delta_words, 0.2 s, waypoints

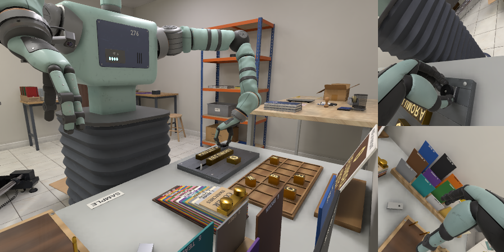R -181 56 297, 0 100 0, 76 0 -65, 81, tips 13 -10 103, 18 89 104, 3 90 105. L 143 268 845, -1 100 0, 99 1 17, 17, tips 14 -25 104, 20 -54 105, 5 -54 104. Base. Camera 303, 0 22 98, 100 0 0

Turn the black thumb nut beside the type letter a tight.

R away 1t500500500i500500500m500500500 L left 1 cw 24 close 16t501480492i498513496m499511496 B500500500
